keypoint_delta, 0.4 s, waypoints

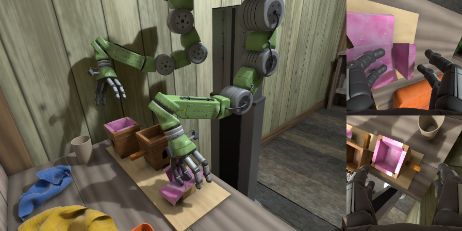R -317 301 905, 10 90 -42, -84 30 46, 126, tips 18 -74 147, 18 74 147, -18 74 147, -18 -74 147. L 27 459 516, 31 89 -34, 60 -45 -65, 76, tips 18 47 148, 18 -44 144, -18 -44 144, -18 37 148. Base. Camera 542, -3 41 91, 100 8 0

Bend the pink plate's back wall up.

R501500500499500500499500500 L508457514475499476497502503t501501499i500500500m500499500r500505500 B500500500
